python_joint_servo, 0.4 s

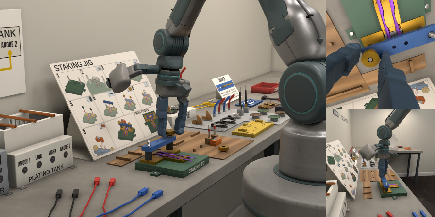R joints -3 29 113 9 37 6, 530 46 77, 2 9 -100, 17 98 9, 35. Torso joints 139. Base. Camera -689 866 454, 81 -55 -21, -56 -83 -1
arm.servo_j([-0.047, 0.506, 1.973, 0.150, 0.642, 0.100])
arm.gripper.move(0.035)
torso.move(0.139)
base.move(0.000, 0.000, 0.000)

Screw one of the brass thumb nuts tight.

arm.servo_j([-0.048, 0.518, 1.950, 0.102, 0.736, -0.834])
